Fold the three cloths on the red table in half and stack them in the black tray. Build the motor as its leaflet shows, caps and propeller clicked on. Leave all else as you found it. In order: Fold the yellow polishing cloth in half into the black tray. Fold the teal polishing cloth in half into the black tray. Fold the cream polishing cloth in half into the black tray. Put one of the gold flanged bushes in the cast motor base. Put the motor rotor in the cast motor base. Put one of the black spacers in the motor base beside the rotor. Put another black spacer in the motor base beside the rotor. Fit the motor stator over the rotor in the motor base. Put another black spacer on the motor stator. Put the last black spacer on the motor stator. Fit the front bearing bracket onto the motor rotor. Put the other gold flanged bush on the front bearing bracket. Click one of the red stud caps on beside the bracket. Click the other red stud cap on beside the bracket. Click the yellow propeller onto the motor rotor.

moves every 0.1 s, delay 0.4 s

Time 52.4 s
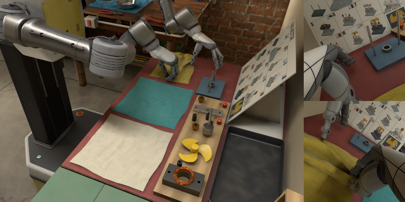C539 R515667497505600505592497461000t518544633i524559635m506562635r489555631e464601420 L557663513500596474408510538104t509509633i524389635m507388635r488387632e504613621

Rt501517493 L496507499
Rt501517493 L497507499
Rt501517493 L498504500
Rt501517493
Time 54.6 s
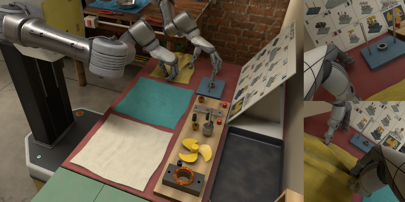C539 R515667498505600505592497461000t518544633i524559635m506562635r489555631e464601420 L556667510499596474408510538104t509512632i524389635m507388635r488387632e504616619

Rt501517493 Lt499504499
Rt501517493 L498498500500501499500t500499500r500503500
Rt501517493 L497499501t500501500i500502500m500502500
Rt501517493 L496499501501502499500t500497500i500504500m500503500
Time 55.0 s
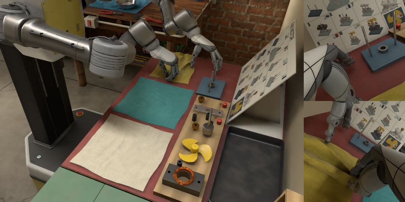C539 R515667497505600505592497461000t518544633i524559635m506562635r489555631e464601420 L556664511500596474408510538101t509505634i524389635m507388635r488387632e505615619

Rt501517493 L495499501501503499500t500499500i500502500m499500500r500503499
Rt501517493 L495498502501503498500t500492501i500503501m500501500r500505499
Rt501517493 L494499503500503498500t500499500i500502500m500501500r500499500
Rt501517493 L494499503500503498500t501496500i500505500m500505500r500501500
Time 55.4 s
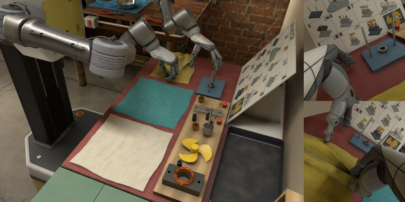C539 R515667497505600505592497461000t518544633i524559635m506562635r489555631e464601420 L555664511500596474409511539102t509507634i524390635m507388635r488390632e504615620

Rt501517493 L494499503501503498500t500497500m500505500r500504500
Rt501517493 L494498502501503498500i500504500m500507500r500508500
Rt501517493 L494499502501504499500t501496500i500505500
Rt501517493 L494499503500504499500i500505500m500507500r500505500
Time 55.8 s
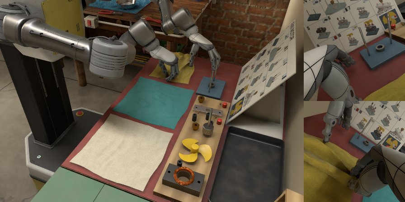C539 R515667497505600505592497461000t518544633i524559635m506562635r489555631e464601420 L553664512502597474411513544095t510503634i524394636m506390635r488391631e503614621

Rt501517493 L494498503500503498500t501497500i501505500r500505500
Rt501517493 L494498503501503498500t501495500i501505500m500507500r500505500
Rt501517493 L494498502501503498500t501496500i500505500m500505500r500505500
Rt501517493 L494499502501504498500t501494500i500505500m500507500r500505500e499495503
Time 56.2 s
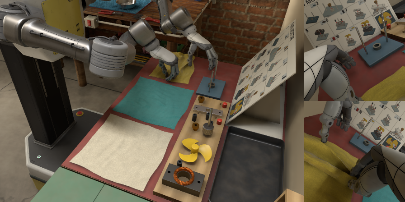C539 R515667497505600505592497461000t518544633i524559635m506562635r489555631e464601420 L551664513502597475414514548084t511498634i524400635m506397635r488399631e502614623

Rt501517493 L494499503501504498500i500505500r500505500
Rt501517493 L494498503501503498500t501494500i500505500m500507500r500505500
Rt501517493 L494498502500503499500t501492500i500505500r500505500
Rt501517493 L495499502500503499500t502490500i500505500m500505500r500505500
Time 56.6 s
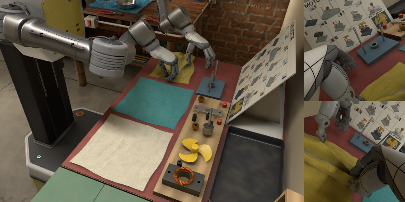C539 R515667497505600505592497461000t518544633i524559635m506562635r489555631e464601420 L549663514504597476416516552072t511493634i525406635m506405635r489405631e501613625

Rt501517493 L495499503501503498500t501496500i500505500m500505500r500505500
Rt501517493 L495499503501503498500t501497500i500505500m500505500r500505500
Rt501517493 L496499502t500497500i500505500m500505500r500505500
Rt501517493 L496499501500502500500i500505500m500505500r500505500
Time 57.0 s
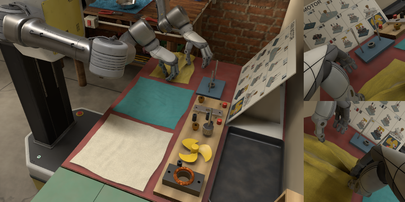C539 R515667497505600505592497461000t518544633i524559635m506562635r489555631e464601420 L547663516505597476419518556058t513486634i525412635m506412635r489411631e500611627

Rt501517493 Lt501496500i500504500r500504500
Rt501517493 Lm500501500r500505500
Rt501517493 Lt501490498i499505499m500503499r500506500
Rt501517493 L499500500500500499500t500499500i500501500m500501500r500501500
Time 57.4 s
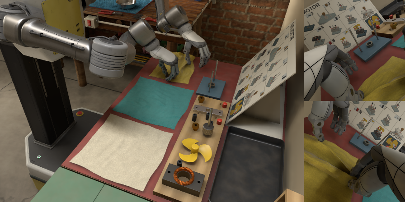C539 R515667497505600505592497461000t518544633i524559635m506562635r489555631e464601420 L546663517506597477421519559048t513481634i525417635m506418635r489417631e499611629

Rt501517493 L498501500i500499500r500498500
Rt501517493 L498503500
Rt501517493 L498504500i500499500m500499500
Rt501517493 L498505500
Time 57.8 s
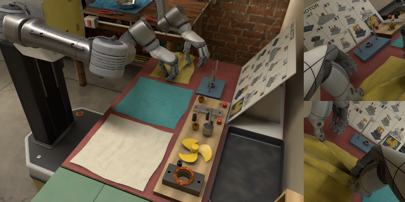C539 R515667497505600505592497461000t518544633i524559635m506562635r489555631e464601420 L546663517506597477422519560035t515474633i524423635m506422635r489424631e499610629

Rt501517493 L498505500
Rt501517493 L498505500
Rt501517493 L498504500
Rt501517493 L498503499
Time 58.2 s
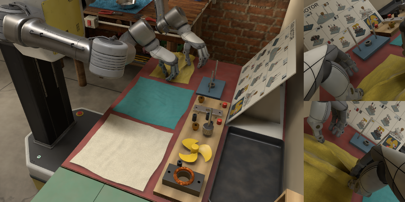C539 R515667497505600505592497461000t518544633i524559635m506562635r489555631e464601420 L546665517507597477422519560039t514477634i525421635m506421635r489421631e498611629

Rt501517493
Rt501517493
Rt501517493 Lt500502500
Rt501517493 L500502499t500502501
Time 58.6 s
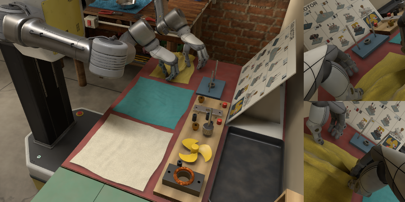C539 R515667498505600505592497461000t518544633i524559635m506562635r489555631e464601420 L545666517507597477422520560039t514476634i525421635m506421635r489421631e498613629

Rt501517493
Rt501517493 L501502498
Rt501517493 L502503498
Rt501517493 L502503498t500501500
Rt501517493 L502503499
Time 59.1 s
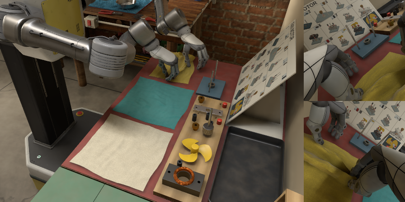C539 R515667498505600505592497461000t518544633i524559635m506562635r489555631e464601420 L545666517506597477422519560040t514477634i525421635m506421635r489421631e498613629

Rt501517493 L503504499t500499500
Rt501517493 L504503499t500498500
Rt501517493 L504504499t501496500
Rt501517493 L504504499t501495500
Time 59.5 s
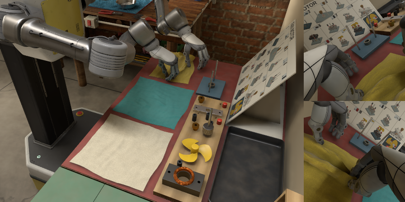C539 R515667497505600505592497461000t518544633i524559635m506562635r489555631e464601420 L546666517506597477422519560042t514480634i525421635m506421635r489421631e499613629

Rt501517493 L504504499t501493499
Rt501517493 L505504499t501492499
Rt501517493 L505504498t502491499
Rt501517493 L504503498t502490499
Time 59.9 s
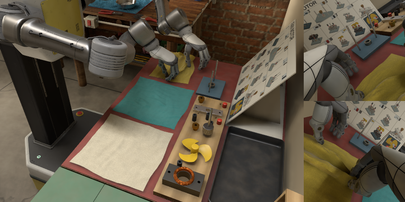C539 R515667497505600505592497461000t518544633i524559635m506562635r489555631e464601420 L547666516506597477422518560045t513482635i525421635m506421635r489421631e499613628

Rt501517493 L503503498t502489499
Rt501517493 L502503499t502489499
Rt501517493
Rt501517493
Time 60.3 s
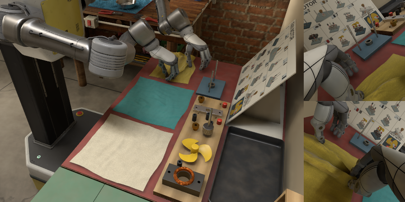C539 R515667498505600505592497462000t518544633i524559635m506562635r489555631e464601420 L548666516506597478422518560044t513482634i525421635m506421635r489421631e500613627

Rt501517493
Rt501517493 Lt501495500
Rt501517493 L501502498
Rt501517493 L502502498t501496500
Rt501517493 L502502497
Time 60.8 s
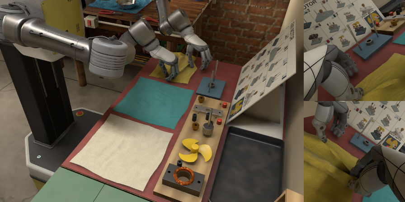C539 R515667498505600505592497461000t518544633i524559635m506562635r489555631e464601420 L549667516506597478422519560038t514475634i525421635m506421635r489421631e500613627

Rt501517493 L503502497
Rt501517493 L503502497t501496499
Rt501517493 L503502498
Rt501517493 L503502498
Rt501517493 L503502498t501496500
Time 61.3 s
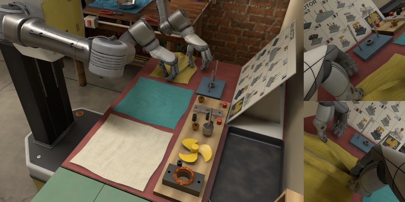C539 R515667498505600505592497461000t518544633i524559635m506562635r489555631e464601420 L549666515506597478422519560039t514476634i525421635m506421635r489421631e500613627

Rt501517493 L503502498
Rt501517493 L503502498
Rt501517493 L503502498
Rt501517493 L504503498
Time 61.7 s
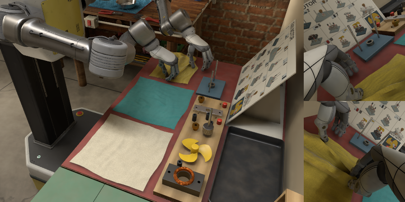C539 R515667497505600505592497461000t518544633i524559635m506562635r489555631e464601420 L550666515506597477422519560039t514476634i525421635m506421635r489421631e501613626

Rt501517493 L504503498
Rt501517493 L503503497
Rt501517493 L503503497
Rt501517493 L503503497t501493499
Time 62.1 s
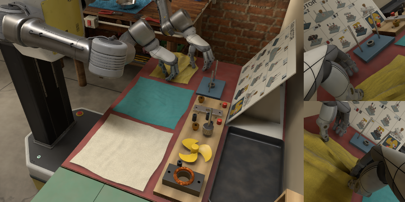C539 R515667497505600505592497461000t518544633i524559635m506562635r489555631e464601420 L551666514506597478422519560041t514478634i525421635m506421635r489421631e501613625

Rt501517493 L504503497t501492499
Rt501517493
Rt501517493 L503502498t501492499
Rt501517493 L503502498
